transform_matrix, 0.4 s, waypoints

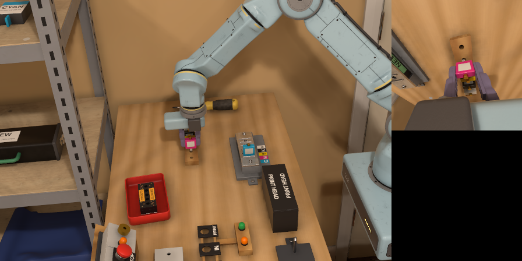R 585 -121 909, 0 0 -100, 100 0 0, 28. Base. Camera 592 1047 1755, -1 -82 -57, -100 5 -7
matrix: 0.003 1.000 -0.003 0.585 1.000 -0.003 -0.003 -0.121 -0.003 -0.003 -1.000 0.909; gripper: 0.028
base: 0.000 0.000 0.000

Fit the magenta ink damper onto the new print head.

matrix: 0.002 1.000 0.003 0.546 1.000 -0.002 -0.007 -0.108 -0.007 0.003 -1.000 0.944; gripper: 0.000
